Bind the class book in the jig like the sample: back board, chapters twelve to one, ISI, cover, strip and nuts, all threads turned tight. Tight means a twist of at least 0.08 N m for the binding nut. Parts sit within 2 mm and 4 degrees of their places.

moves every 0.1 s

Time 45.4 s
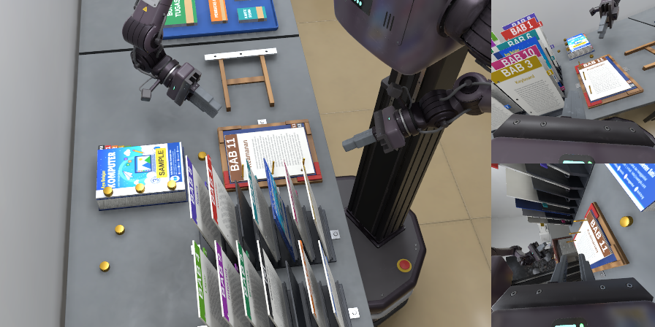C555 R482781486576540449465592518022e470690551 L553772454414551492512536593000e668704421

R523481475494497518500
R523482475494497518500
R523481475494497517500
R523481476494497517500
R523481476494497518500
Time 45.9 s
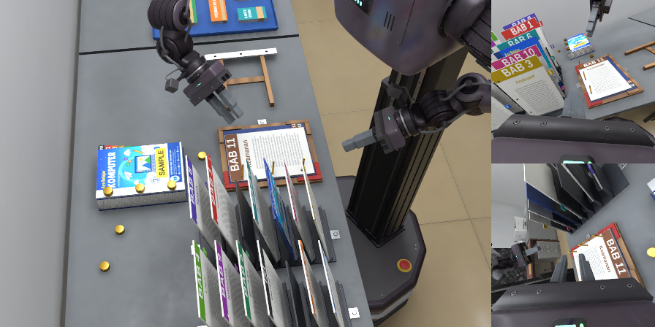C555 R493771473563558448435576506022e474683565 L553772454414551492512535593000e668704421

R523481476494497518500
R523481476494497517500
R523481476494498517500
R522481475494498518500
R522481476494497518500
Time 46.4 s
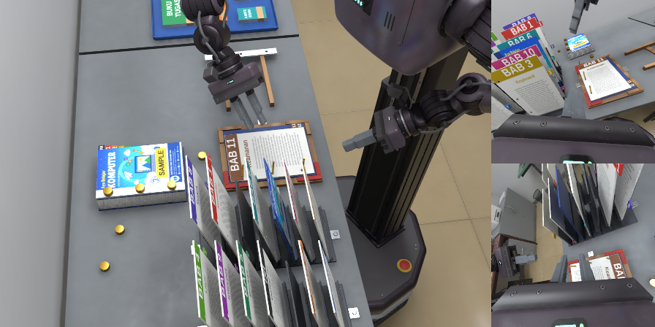C555 R505760459543570443413549495022e475680568 L553772454414551492512535593000e668704421

R522481475494497517500
R521482468494497516500
R520484459495498514500e482506459
R516490452497499509500e480506447
R512498450499500504500
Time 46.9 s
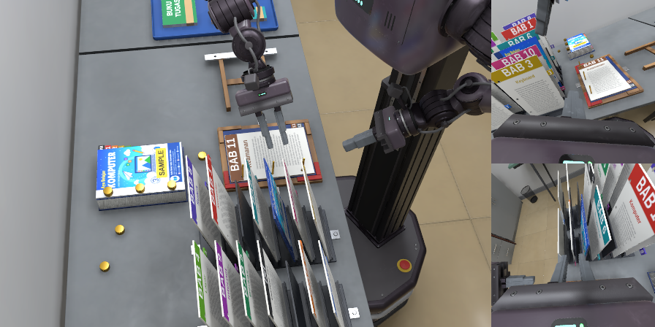C555 R515753438528574439404527488022e468683550 L553772454414551491512535593000e668704421

R511510459
R511520473
R509522489499500500500
R506518499
R503510503
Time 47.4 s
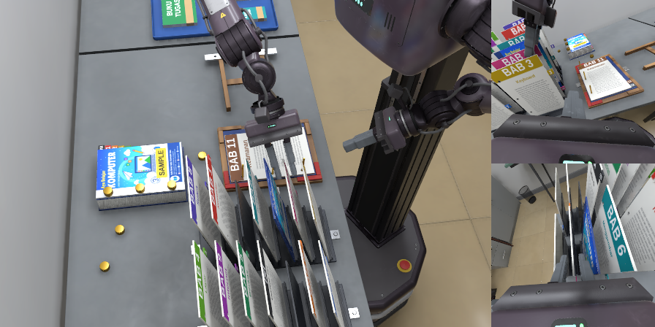C555 R519762427528574439404526488022e466690534 L553772454414551492512535593000e668704421

R502504502
hold
hold
R500499501500500500478
hold
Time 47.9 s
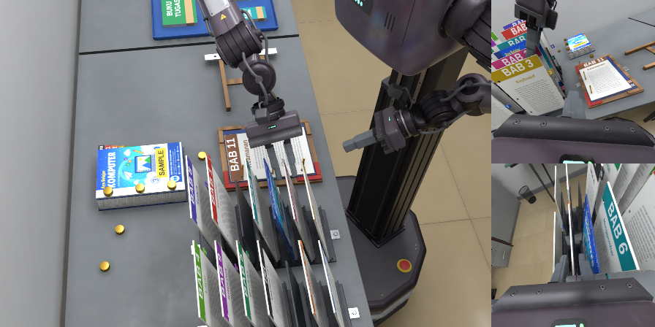C555 R519763427528574439404526488022e466691534 L553772454414551492512535593000e668704421

hold
hold
hold
hold
hold
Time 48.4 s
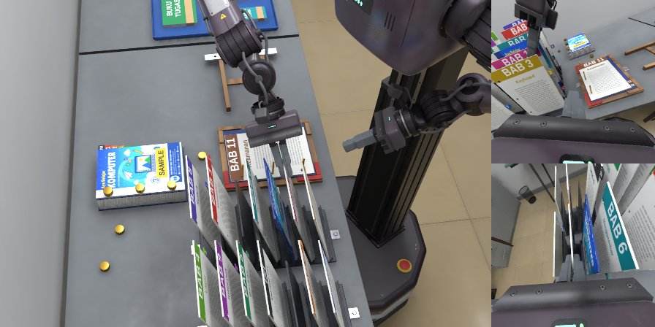C555 R519763427528574438404526488003e466691535 L553772454414551492512535593000e668704421

R499494500
R497487500
R496483500
R497485500
R498490500
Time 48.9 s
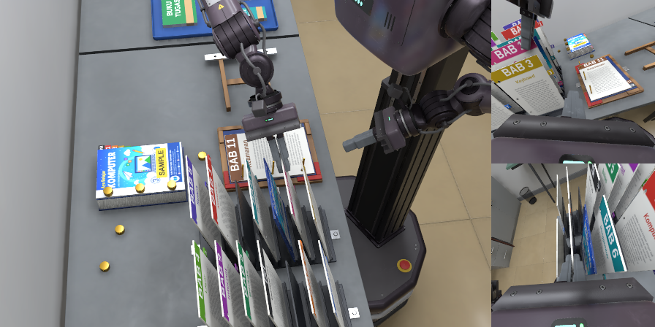C555 R518757427528574439404526488003e466688535 L553772454414551492512535593000e668704421

R500496501
hold
hold
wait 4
R504492502
R507484504
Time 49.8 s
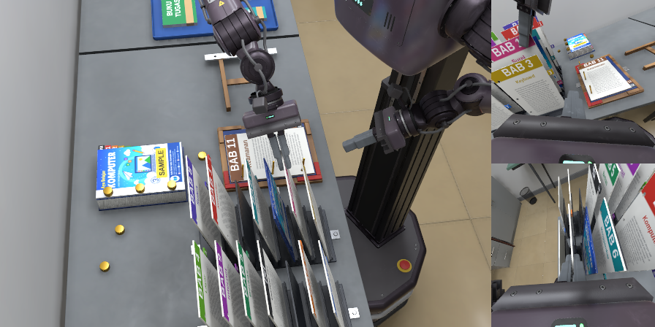C555 R518754427528574439404526488003e465687535 L553772454414551492512535593000e668704421

R502471511
R494463520500499500500e499476522
R489471532499496500500
R487484542498494500500
R485494548497491500500
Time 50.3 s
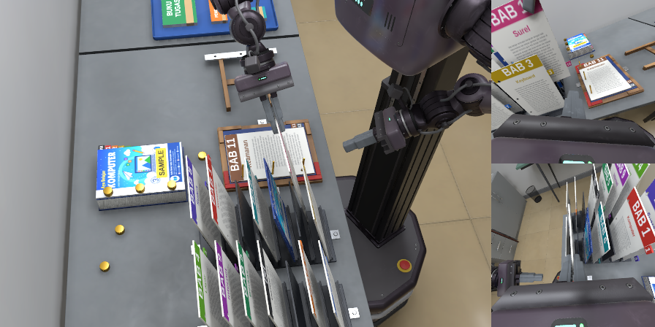C555 R514741443532573439405526481003e468678552 L553772454414551492512535593000e668704421

R484500550497488499500
R483503550497487499500
R481504547497489499500
R481507539500492495500
R482510529502496490500
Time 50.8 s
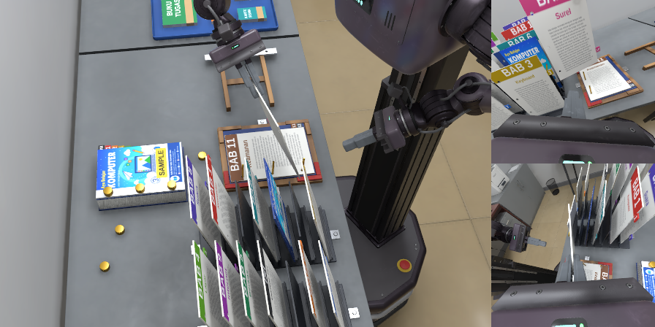C555 R504743468547568444412530463003e482673577 L553772454414551492512536593000e668704421

R485512517505499486500
R488512508507502484500
R489512503507503484500
R490512503507504484500
R490511503507504484500
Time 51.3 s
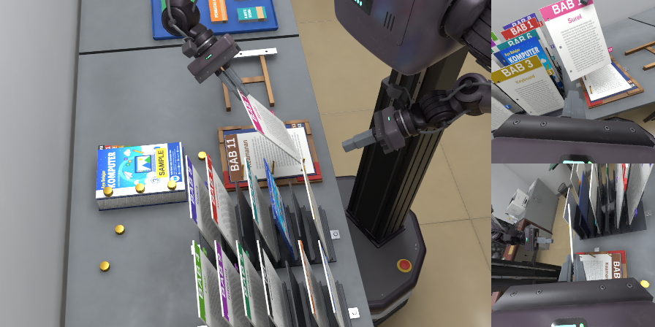C555 R496750472564557449425560472003e479676573 L553772454414551492512535593000e668704421

R490511503507503484500e490506483
R491513504507503484500e489506482
R492515504507504484500e491508483
R494518505507504484500
R497522507507503484500
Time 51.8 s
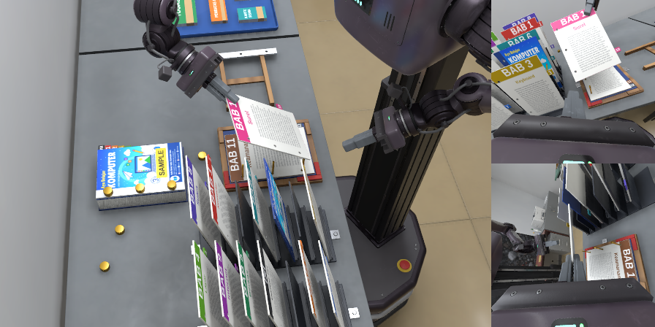C555 R491759474577541451446583486003e473681564 L553772454414551492512535593000e668704421

R500525509506503484500
R501527510506504484500
R501528510507504484500
R502528509507503484500
R501528509507503485500
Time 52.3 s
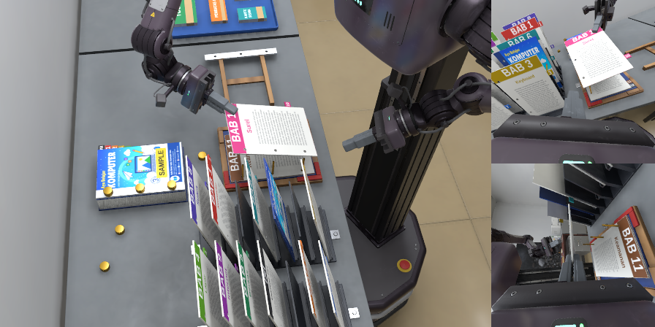C555 R491775480584522450475597500003e470692552 L553772454414551492512536593000e668704421

R501528509507503485500
R501528509507503484500
R501528508506503486500
R501524505504502491500
R502518503
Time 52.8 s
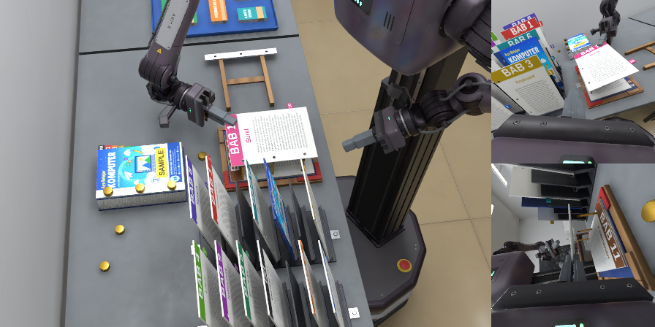C555 R491788484585507447498599510003e473706536 L553772454414551492512535593000e668704421

R502509501
R501502501500501500500
hold
R501499500
hold
hold
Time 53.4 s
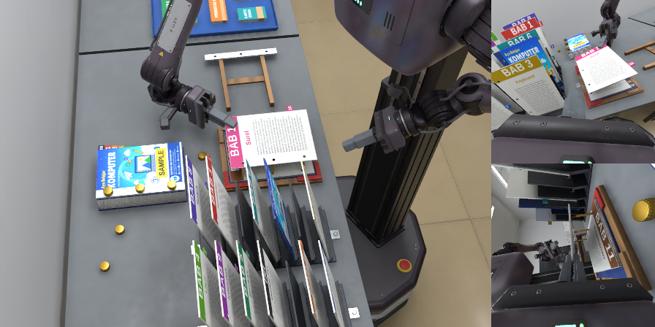C555 R491791484584507447499599511003e474709534 L553772454414551492512535593000e668704421

R501499499
hold
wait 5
R501500501
R501501501500500499500
R501503501
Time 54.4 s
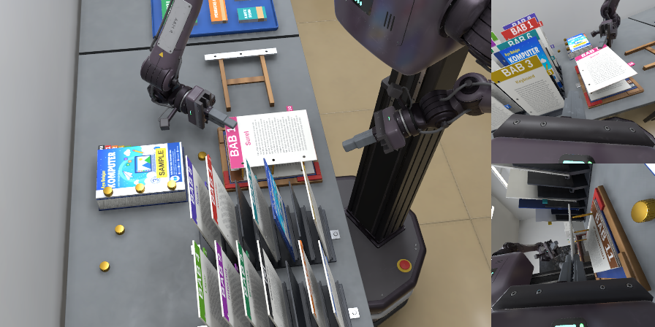C555 R491791484584507447499599511003e475709534 L553772454414551492512535593000e668704421

R501505500
R501506500502500500500
R501506500505500501500
R501507499507500501500
R501508498508500501500
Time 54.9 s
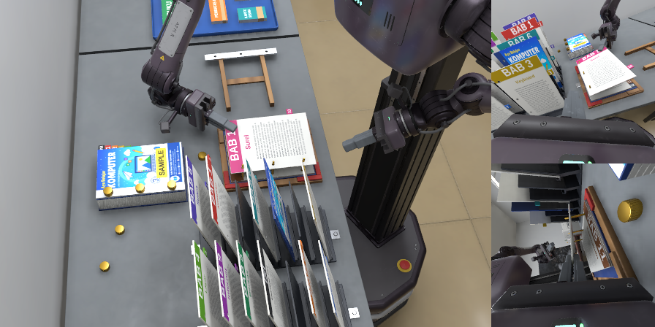C555 R491795484584511447498598517003e476711532 L553772454414551492512535593000e668704421

R502508499507500501500
R501506499505500501500
R501502499503500500500
R501500500
hold
hold
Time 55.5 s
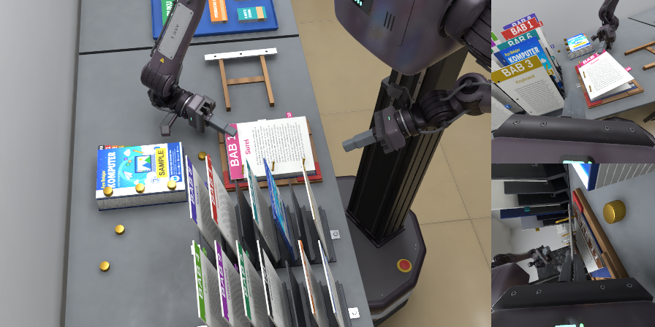C555 R491798483584516448497597526003e476711531 L553772454414551492512535593000e668704421

R501499500500500500519
hold
hold
hold
hold
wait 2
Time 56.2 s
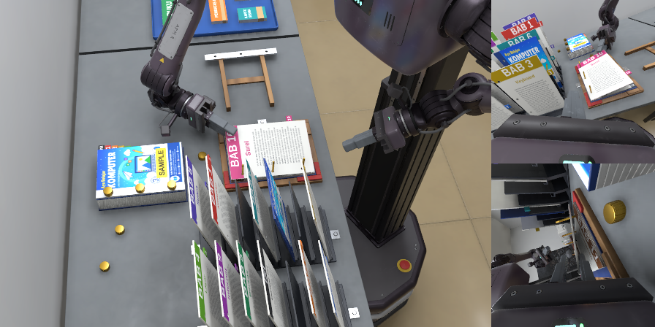C555 R491798483584516448498597526022e476711531 L553772454414551492512535593000e668704421

hold
R500499501
R494498505
R486495510500500501500
R474491516
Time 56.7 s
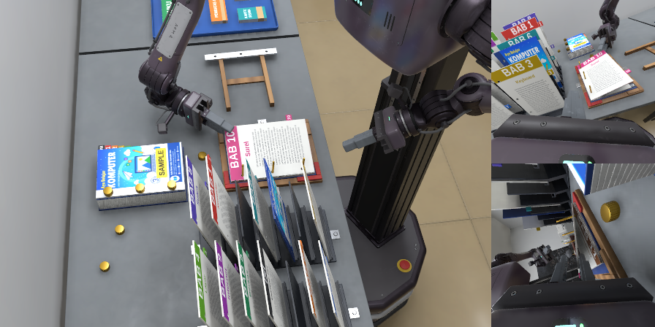C555 R488797485584516448497597526022e475710531 L553772454414551492512535593000e668704421

R466486520500500503500
R472474514499500509500
R483464506497499514500
R494465493496498517500
R501471481495497518500
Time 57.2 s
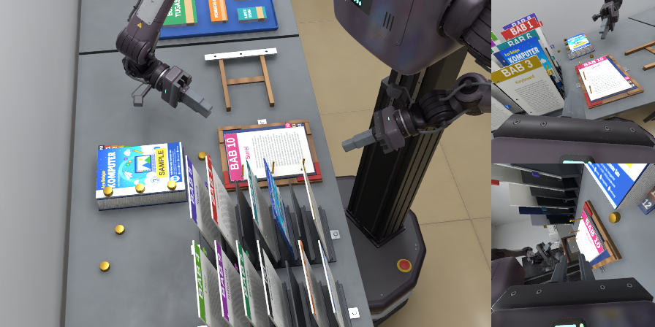C555 R475783490580530448478595522022e468693543 L553772454414551492512536593000e668704421

R502475475494497518500
R501477473494497517500e504486523
R501477473494497517500
R501477473494497518500
R500477474494498518500
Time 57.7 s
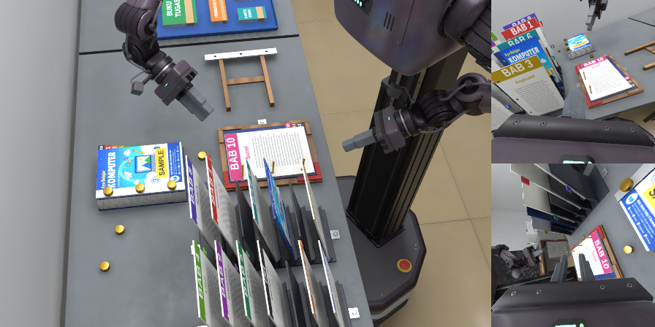C555 R475771475569551448446584510022e470684556 L553772454414551492512535593000e668704421

R500477474494498518500
R501477474494497518500
R501476473494497518500
R500476473494497517500
R500477473494497517500
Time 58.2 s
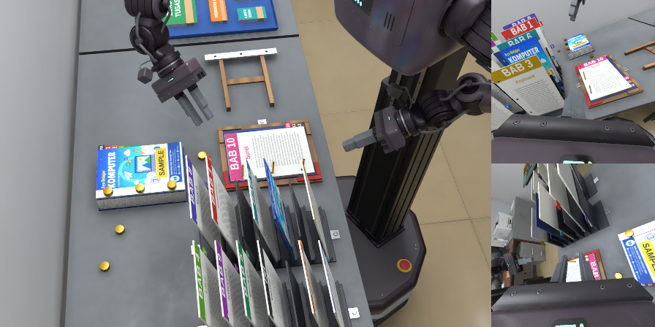C555 R475758461552566445421561498022e471678561 L553772454414551492512535593000e668704421

R500477473494498518500
R501476472494498518500
R502477464495497517500
R503479455495497515500
R505485449497499510500
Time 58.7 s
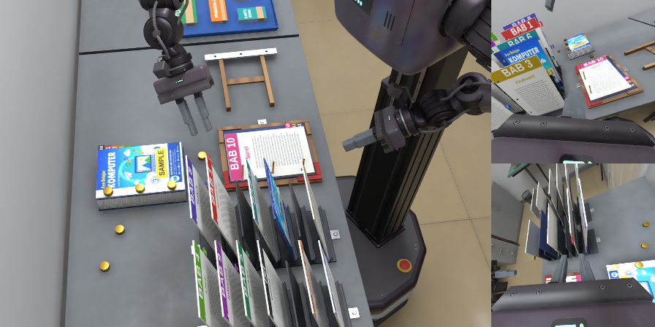C555 R475747445533573441407534490022e468676555 L553772454414551491512536593000e668704421

R506491446498500506500
R508496446e489500450
R509498446499500501500
R509499446
R509499446
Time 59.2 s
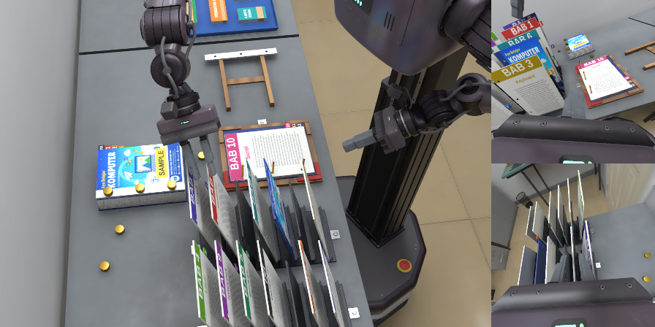C555 R478744411528574439404526488022e463676528 L553772454414551492512535593000e668704422

R508499447
R508499447
R508499447
R508501449
R509510460
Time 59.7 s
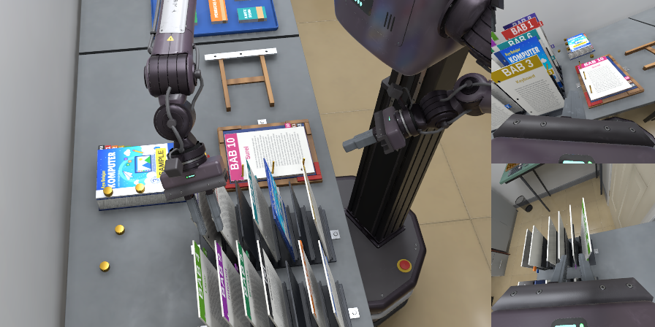C555 R482744381528574439404527488022e469678498 L553772454414551492512535593000e668704422

R510520474
R507523489
R504519499
R502510503
hold
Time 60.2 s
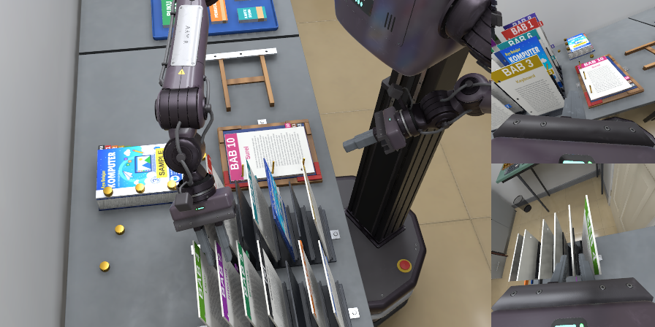C555 R486754374528574439404526488022e475683489 L553772454414551492512535593000e668704422

hold
hold
hold
hold
R500499503
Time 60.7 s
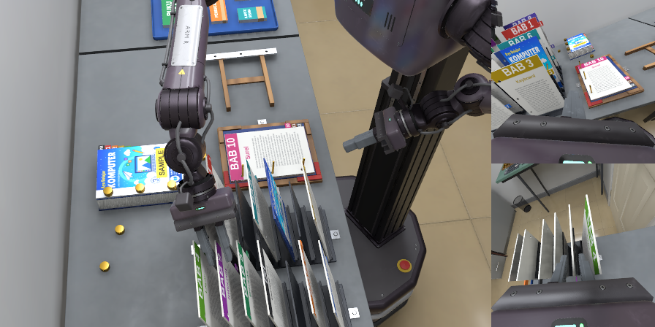C555 R486754373528574439404526488022e475683489 L553772453414551492512535593000e668704422

R499499504
hold
hold
hold
R501499501500500500478
hold
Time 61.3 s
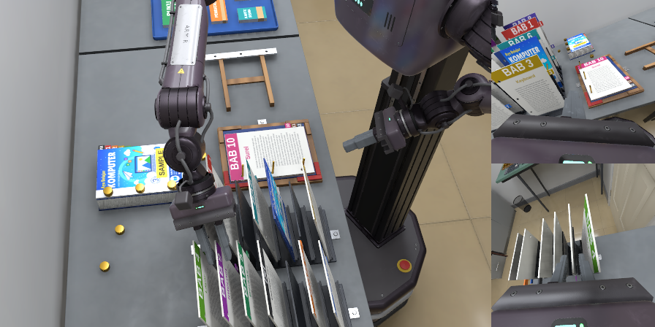C555 R486754374528574439404526488022e474683490 L553772454414551492512535593000e668704421

R500499502
hold
hold
hold
R500497501
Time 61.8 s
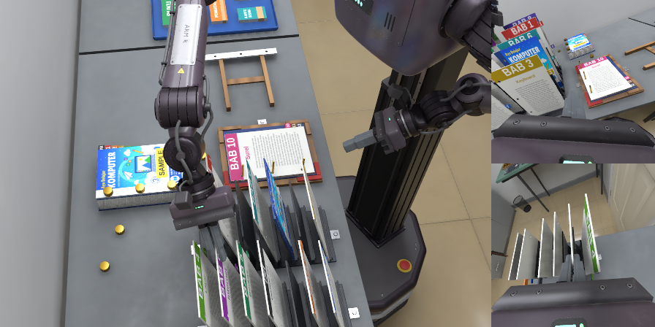C555 R485754374528574439404526488003e474683490 L553772454414551492512535593000e668704422

R498491501
R497485501
R496483501
R497485501
R498491502
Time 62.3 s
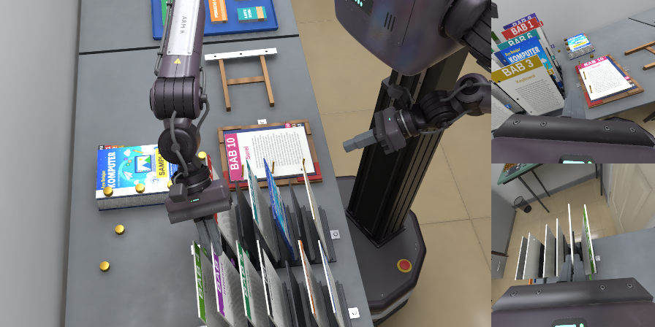C555 R484747374528574439404526488003e474679490 L553772454414551492512535593000e668704422

hold
hold
R505492502
R508486506
R504485523
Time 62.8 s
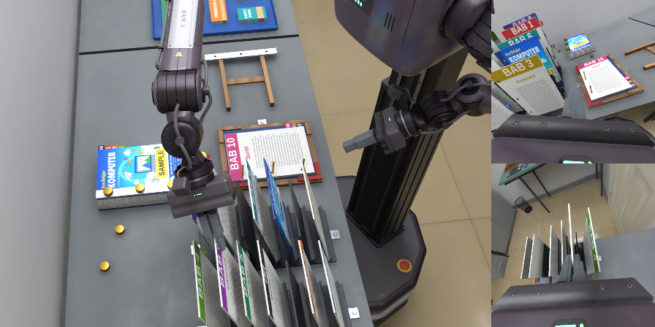C555 R486744376528574439404526488003e472678492 L553772453414551492512535593000e668704422

R497488541
R493492552
R493497555
R494500555
R494500554
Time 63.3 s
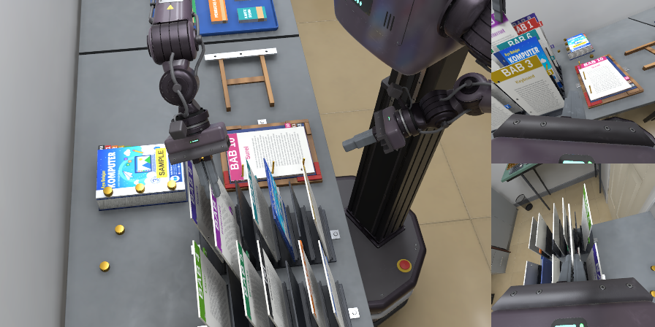C555 R482741401527574438404526489003e464677518 L553772454414551492512535593000e668704421

R494500553500499500500e497496550
R495500553e501494550
R494499554
R494500554
R494500554
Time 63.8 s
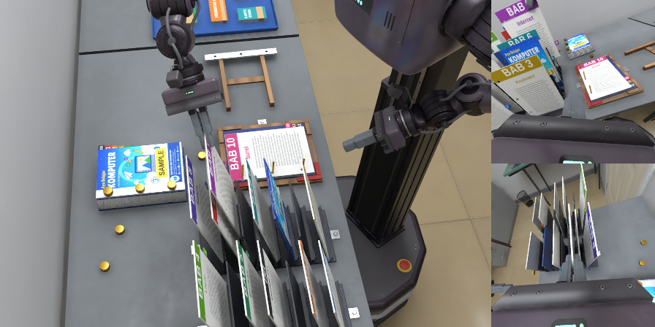C555 R479741434528574439404526488003e466675547 L553772454414551492512535593000e668704422

R494500553
R494499553
R494500553
R494501553501500498500
R496503549501500495500
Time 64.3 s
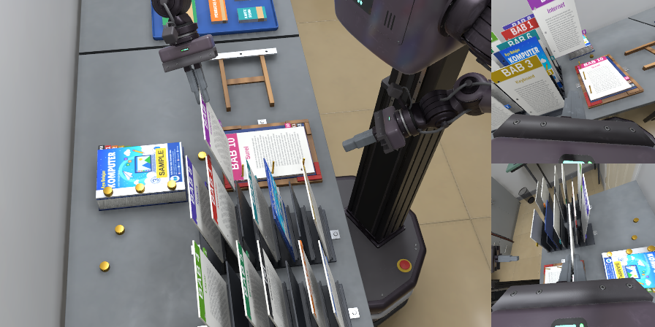C555 R475742463529574439405528488003e478672573 L553772454414551492512535593000e668704422

R498506533502500490500
R500510517504501485500
R502512507504501482500
R502513505504501482500
R502512506504501482500
